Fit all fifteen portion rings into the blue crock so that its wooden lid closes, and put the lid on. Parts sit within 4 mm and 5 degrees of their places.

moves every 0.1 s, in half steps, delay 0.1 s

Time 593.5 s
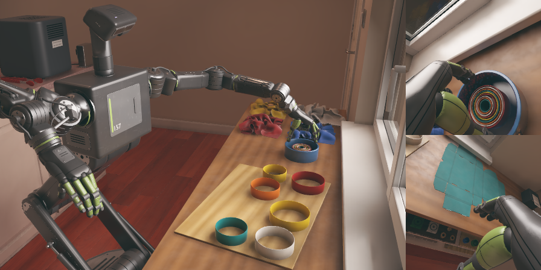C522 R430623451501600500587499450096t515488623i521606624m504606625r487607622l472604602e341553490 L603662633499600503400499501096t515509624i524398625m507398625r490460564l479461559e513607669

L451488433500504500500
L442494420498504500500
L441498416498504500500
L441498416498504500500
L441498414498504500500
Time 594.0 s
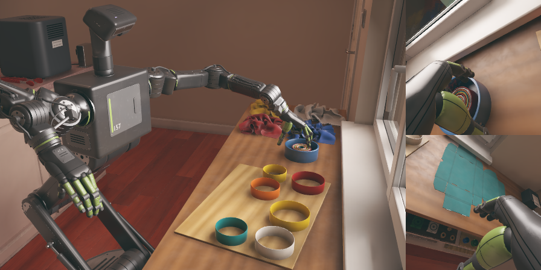C522 R430623451501600500587499450096t515488623i521606624m504606625r487607622l472604602e341553490 L590659615500600502400500504096t515511623i524395624m507396625r490460566l478461559e513606670

L441500414
L441502416498504502500e520506471
L442504420
L447510425498504500500
L462522445
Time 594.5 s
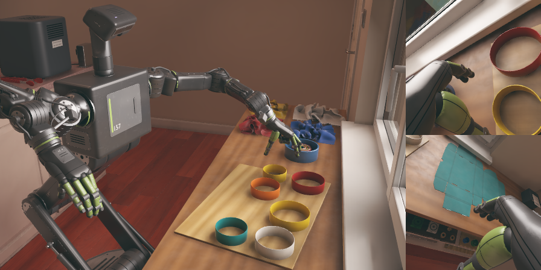C522 R430623451501600500587499450096t515488623i521606624m504606625r487607622l472604602e341553490 L574660591500600500400500507096t515511623i524395624m507396625r490460566l478461559e517608663

L477530468
L489522486
hold
hold
hold
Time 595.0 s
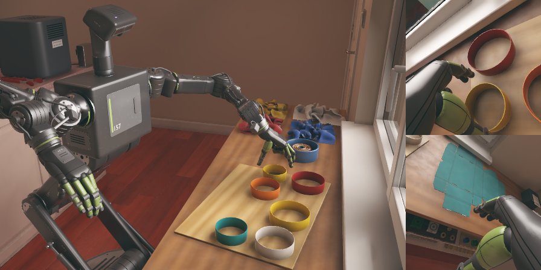C522 R430623451501600500587499450096t515488623i521606624m504606625r487607622l472604602e341553490 L568665583500600500400500509096t515511623i524395624m507396625r490460566l478461559e520612658

hold
hold
L502500502
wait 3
L500512500
L500524500
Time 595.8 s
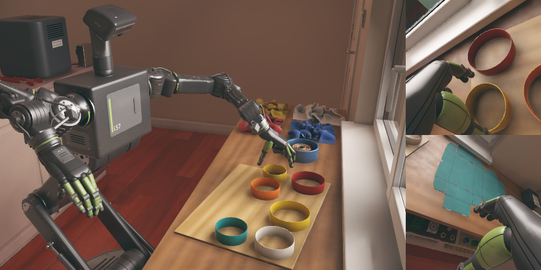C522 R430623450501600500587499450096t515488623i521606624m504606625r487607622l472604602e341553490 L568665583500600500400500509096t515511623i524395624m507396625r490460566l478461559e520612658

L500528500
L500522500
L500514500
hold
L500498502
